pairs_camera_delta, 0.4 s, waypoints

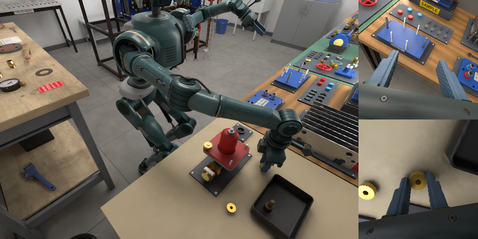R 303 163 654, 0 74 67, -26 65 -71, 26. L 455 -482 1000, 75 65 11, -42 61 -67, 60. Base. Camera 1354, 1 -74 -67

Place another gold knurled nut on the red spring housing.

R: position x=-1 y=-12 z=-10 rotation rx=+0.1 ry=-8.0 rz=-7.2 grip=-26 | base forward=+0 left=+0 turn_left=+0.0
